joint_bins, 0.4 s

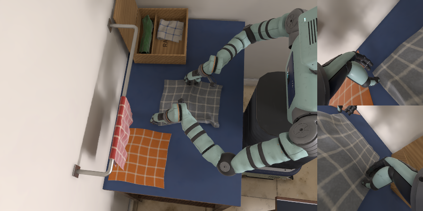R joints 34 29 -39 111 42 -103 85, 486 -113 12, 0 0 -100, 100 1 0, 18, tips 13 25 104, 17 56 105, 4 55 104. L joints 57 29 -47 78 49 -83 77, 621 114 26, 0 0 -100, -100 -2 0, 33, tips 13 -17 104, 18 -64 105, 4 -60 105. Torso joints 226. Base. Camera 453 565 1364, 13 -37 -92, -99 -12 -9

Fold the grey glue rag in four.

128 128 128 128 128 128 128 62 128 128 128 128 128 128 128 128 128 124 136 131 152 137 115 129 93 127 128 129 128 129 128 128 128 128 128 128 128 128
